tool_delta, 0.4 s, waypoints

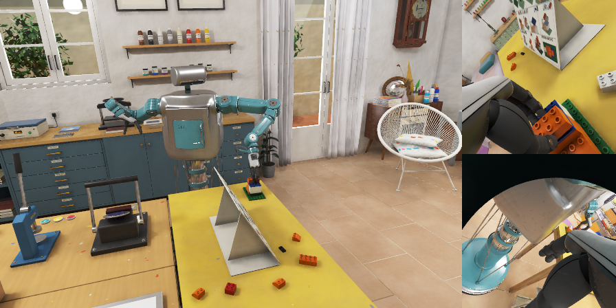R -688 465 1881, 0 100 -1, 99 0 -13, 96, tips 15 -12 123, 21 106 124, 4 106 125. L 95 659 1479, 0 100 -2, -17 1 98, 26, tips 16 -25 124, 21 -67 125, 4 -67 125. Base. Camera 756, -2 33 95, 100 5 0

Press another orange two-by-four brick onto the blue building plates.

R500500500t500500500i500500500 L499501500500500503486t501485497i500509498m500505499 B500500500
